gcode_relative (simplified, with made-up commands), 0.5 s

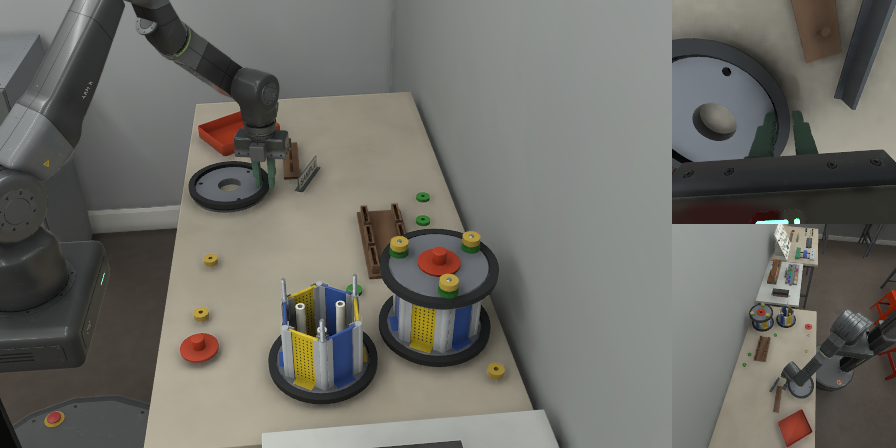R 471 375 31, 0 0 -100, 98 -21 0, 19. Base. Camera 545 -994 903, 5 81 -59, 100 -7 -2

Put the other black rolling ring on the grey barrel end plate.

G91 G1 X-6.2 Y-3.5 Z34.3 A-0.1 B0.1 C0.0 S59.0
